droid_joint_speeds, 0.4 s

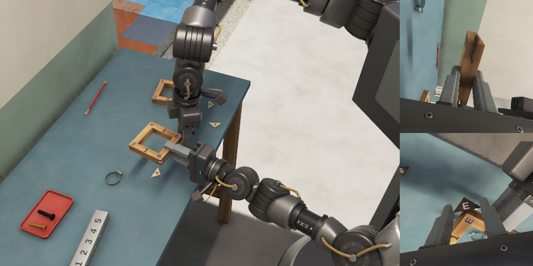R joints 106 42 -117 106 -69 3 161, 526 -318 136, 8 0 -100, 14 99 1, 38. L joints 40 -12 -73 63 13 -7 -56, 575 -292 124, 59 -81 -1, 0 -1 100, 19. Torso joints 758. Camera 814 457 1014, -27 -63 -73, -92 39 1

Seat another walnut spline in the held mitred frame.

[-0.02, -0.03, -0.01, -0.07, -0.01, 0.05, -0.03, 0.74, 0.00, 0.00, 0.00, 0.00, 0.00, 0.00, 0.00, 1.00, 0.000]
